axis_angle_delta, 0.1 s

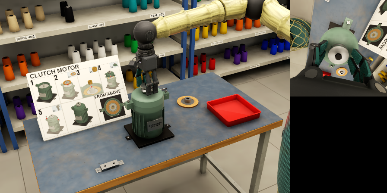R 765 -11 235, 0 0 -100, 94 -34 0, 72. Base. Camera -16 837 882, 59 -63 -52, -74 -67 -3

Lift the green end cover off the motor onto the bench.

position: 0.0 0.0 -0.3
base: 0.0 0.0 0.0
